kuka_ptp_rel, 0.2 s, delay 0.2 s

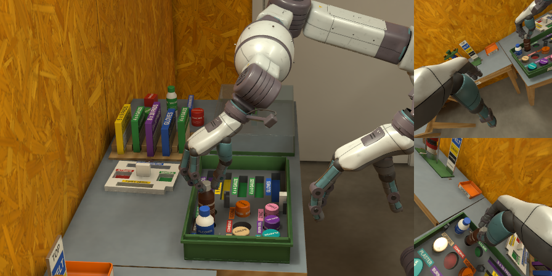R joints 144 13 -101 93 68 -70 75, 802 177 148, 5 -2 -100, 98 21 4, 13, tips 22 41 153, 30 73 154, 6 77 155. L joints 137 97 -69 124 90 -84 27, 544 500 273, 0 0 -100, -100 0 0, 119, tips 21 14 152, 30 -130 154, 6 -130 154. Torso joints 273. Base. Camera 848 1505 913, -3 -90 -44, -100 5 -2

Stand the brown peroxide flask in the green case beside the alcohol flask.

R: GRIP(0.1)
